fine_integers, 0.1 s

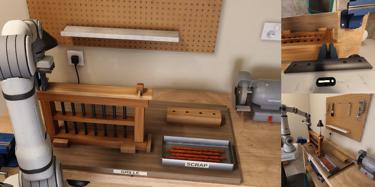R 372 186 318, 0 0 -100, -23 97 0, 12. Camera -455 -477 1001, 77 26 -58, 32 -95 1
37190,18567,31822,3685,-31192,24,1194

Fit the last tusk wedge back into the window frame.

37192,18568,31809,3680,-31188,12,1998
